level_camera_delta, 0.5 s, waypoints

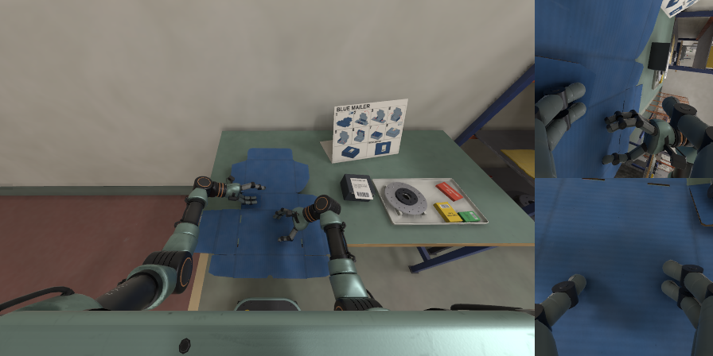R 51 723 308, -68 74 -1, -9 -8 99, 79, tips 0 -49 146, 12 48 147, -12 48 147. L -43 665 437, 89 42 15, 42 -91 5, 80, tips 0 49 145, 12 -47 146, -12 -48 147. Base. Head 0 52. Camera 1545, 0 78 62, 100 0 0

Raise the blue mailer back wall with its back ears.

R500514499499500499502t500501501i500500500m500506501 L464471497498492505490t500495500i500506500m500506500 B500500500 E499500
